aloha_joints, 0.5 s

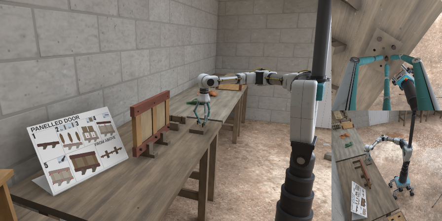R joints 89 45 -90 94 87 -88 -142, 640 -256 884, 0 0 -100, -98 -19 0, 26, tips 0 -20 200, 16 10 200, -17 10 199. Torso joints 327. Base. Camera -79 1221 1439, 55 -79 -28, -82 -57 0
[1.552, 0.791, -1.563, 1.641, 1.513, -1.536, -2.486, 0.15, 0.000, -0.020, 0.200, 0.016, 0.010, 0.200, -0.017, 0.010, 0.199, 0.327, 0.000, 0.000, 0.000]

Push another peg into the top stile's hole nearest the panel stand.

[1.542, 0.789, -1.569, 1.637, 1.508, -1.523, -2.489, 0.11, 0.000, -0.015, 0.200, 0.013, 0.007, 0.199, -0.013, 0.008, 0.200, 0.327, 0.000, 0.000, 0.000]
